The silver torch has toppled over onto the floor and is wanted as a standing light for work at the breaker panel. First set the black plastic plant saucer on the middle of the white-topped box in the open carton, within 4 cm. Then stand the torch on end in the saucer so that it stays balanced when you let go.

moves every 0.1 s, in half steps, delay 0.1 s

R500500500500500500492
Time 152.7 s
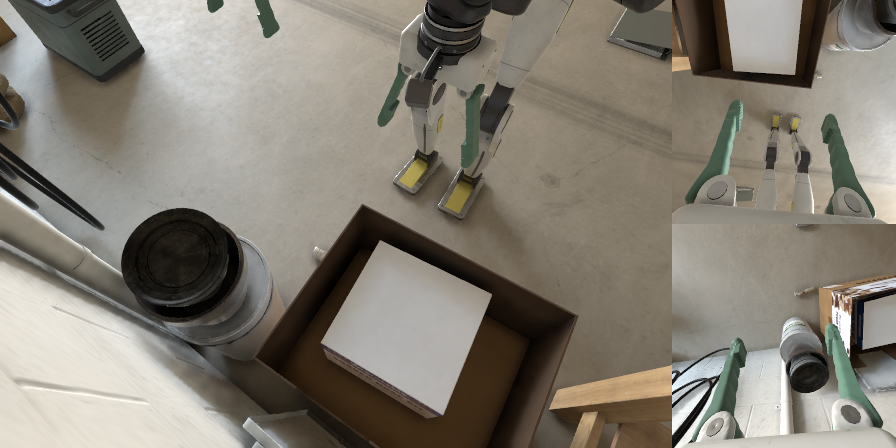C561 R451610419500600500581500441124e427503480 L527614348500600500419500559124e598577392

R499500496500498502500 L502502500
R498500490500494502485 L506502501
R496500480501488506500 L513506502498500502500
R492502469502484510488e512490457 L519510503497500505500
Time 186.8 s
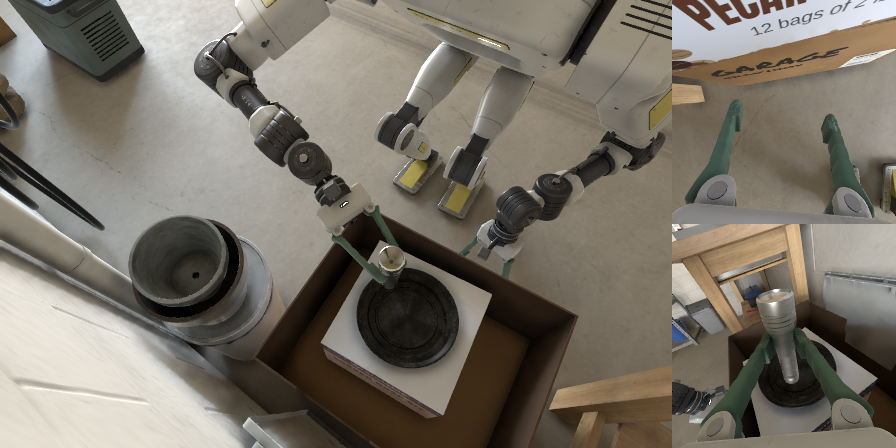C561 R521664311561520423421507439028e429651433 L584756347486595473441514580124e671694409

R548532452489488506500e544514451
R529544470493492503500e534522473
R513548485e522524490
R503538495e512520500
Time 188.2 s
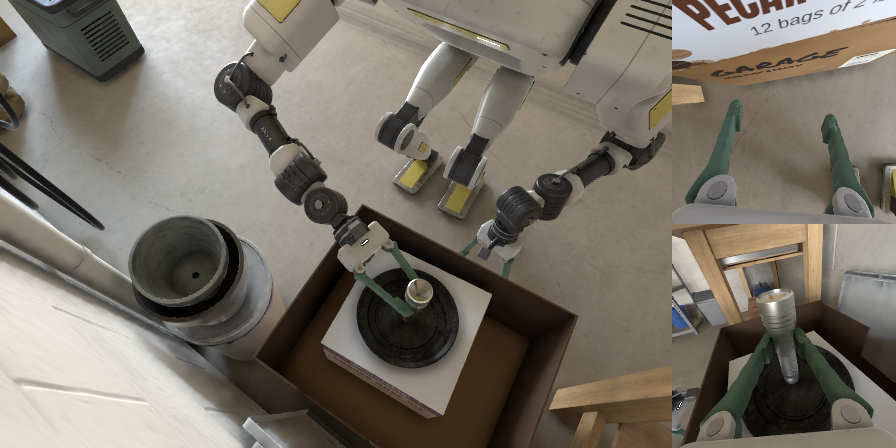C561 R528678304565517426425500434028e437658426 L584756347486595473441514580124e671694409

R500506500
R500504500
R500504500
R500504500
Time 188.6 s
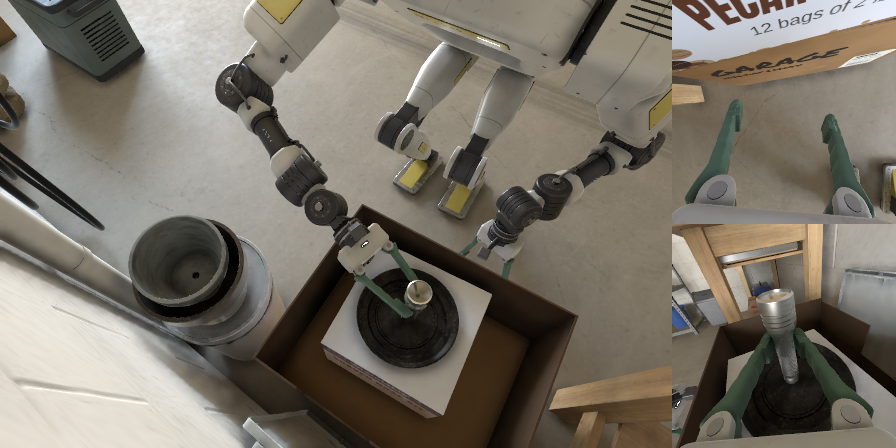C561 R528679304565517426425500434028e438658426 L584756347486595473441514580124e671694409

R500504500
R500504502
R500506502
R500508500
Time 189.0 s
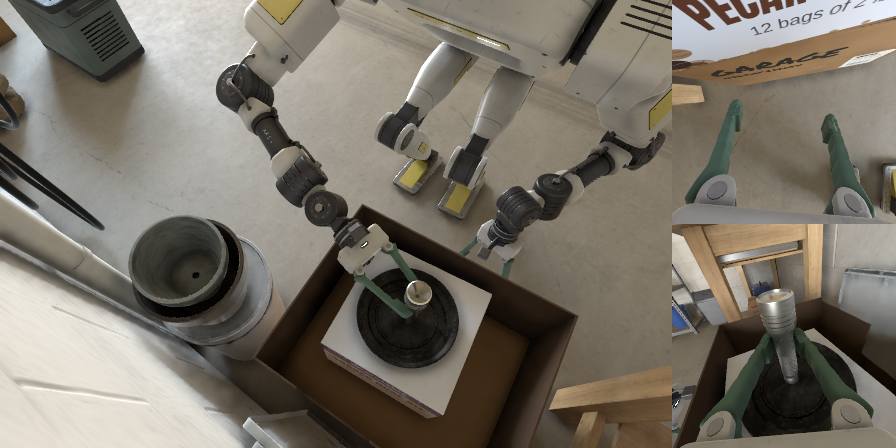C561 R528680304565517426425500434028e438659426 L584756347486595473441514580124e671694409

R500500500
hold
R500500500500500500500
R500500500
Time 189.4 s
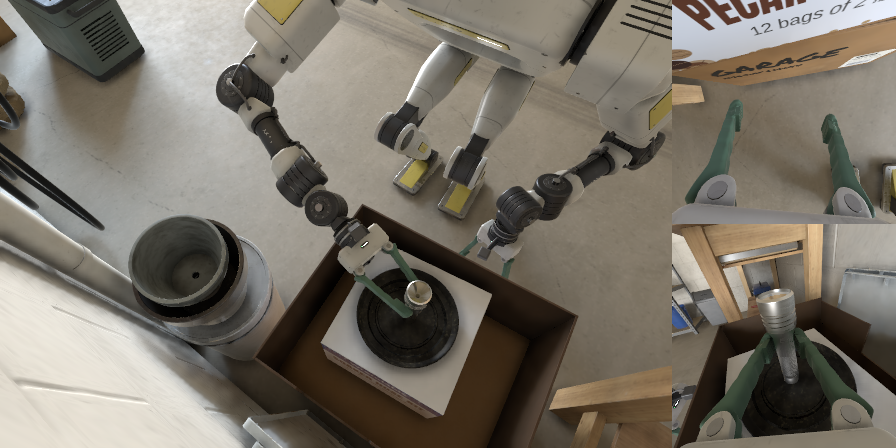C561 R528680304565517426425500434028e438659426 L584756347486595473441514580124e671694409

hold
hold
R500500500500500500526
hold
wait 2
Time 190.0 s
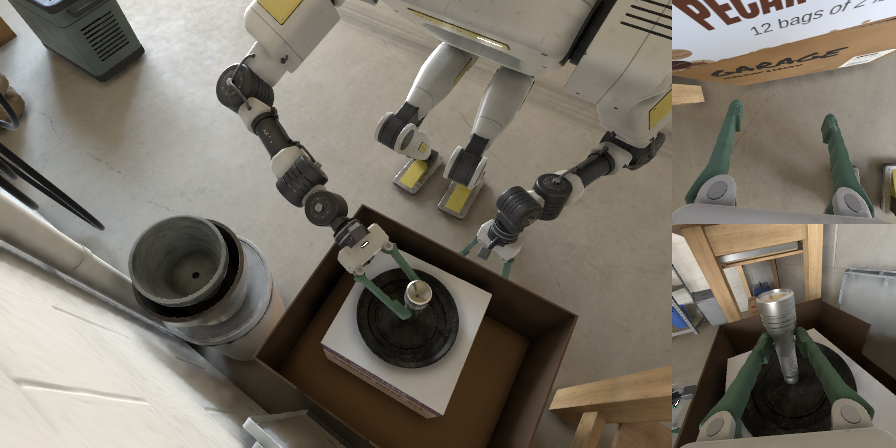C561 R528680304565517426425500434049e438659426 L584756347486595473441514580124e671694409

hold
hold
R498500502500500500515
R493498507
R485498517500500500527
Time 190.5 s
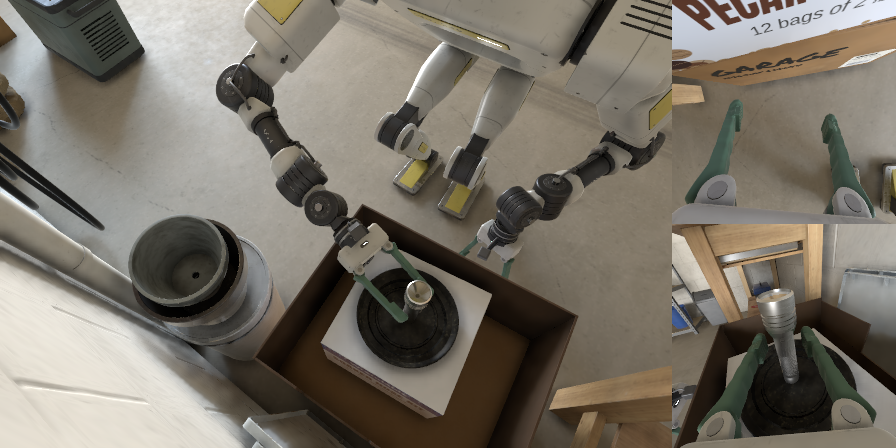C561 R528680305565517426425500434058e437659427 L584756347486595473441514580124e671694409

R475498529
R463496542500500500520
R451494554
R446494561
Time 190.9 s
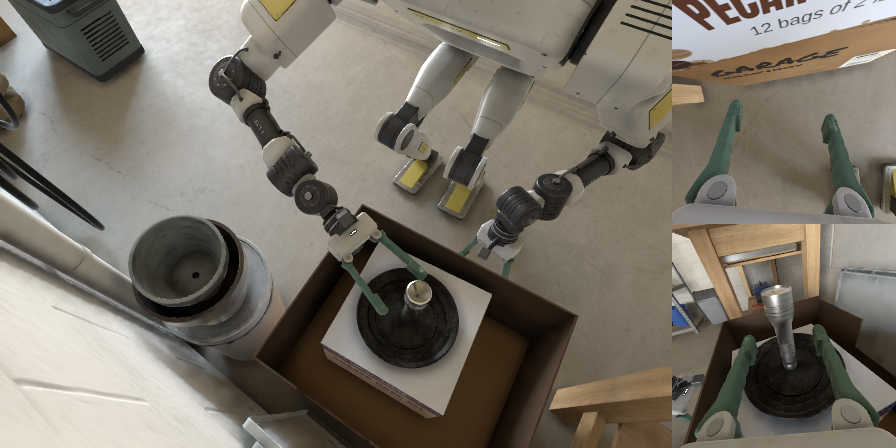C561 R520679313565517426425500434090e430658436 L584756347486595473441514580124e671694409

R448496561
R457496553
R470498536
R484498521
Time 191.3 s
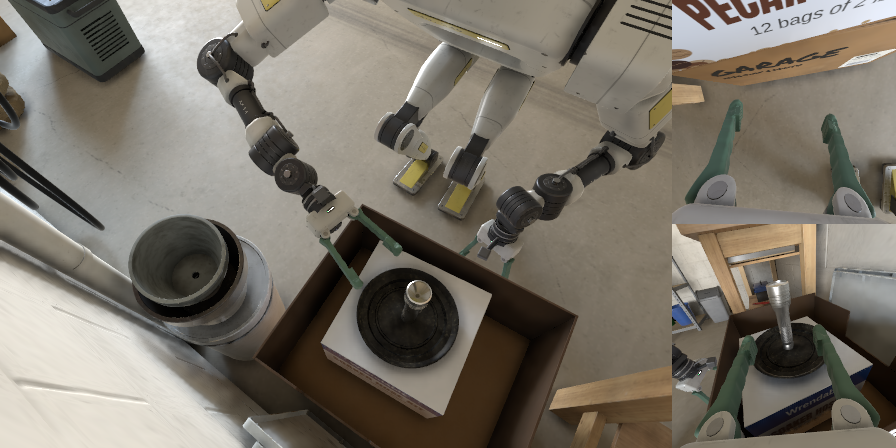C561 R511678324565517426425500434090e423657449 L584756347486595473441514580124e671694409

R493500507
hold
R500500500
hold
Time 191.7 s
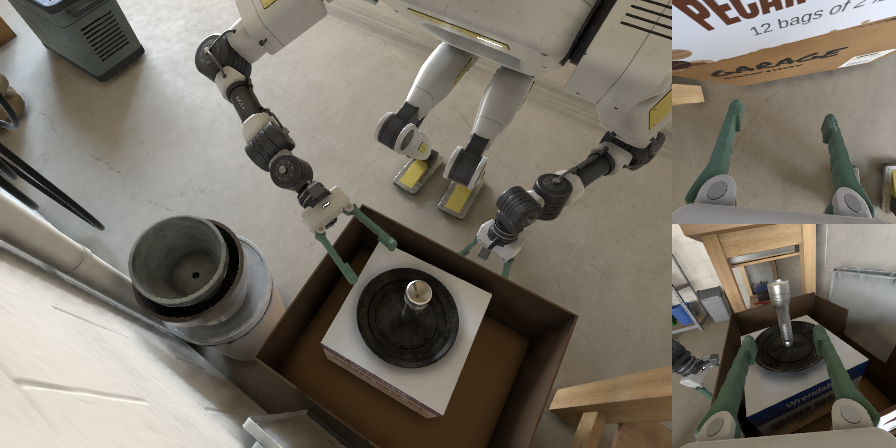C561 R510678325565517426425500434090e422656450 L584756347486595473441514580124e671694409

R500500500
hold
hold
hold
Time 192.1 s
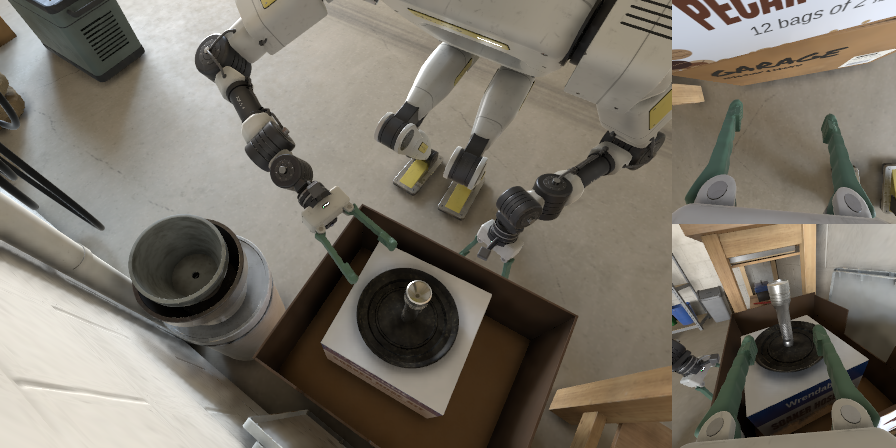C561 R510678325565517426425500434090e422656450 L584756347486595473441514580124e671694409

hold
hold
hold
hold
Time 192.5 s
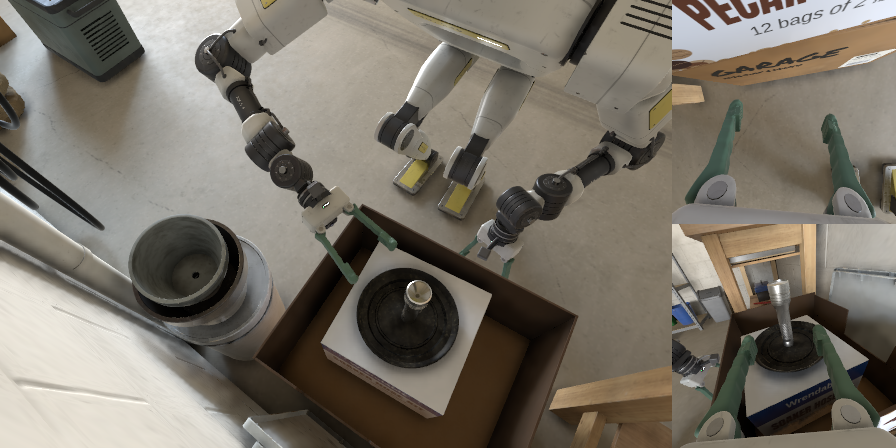C561 R510678325565517426425500434090e422656450 L584756347486595473441514580124e671694409

done
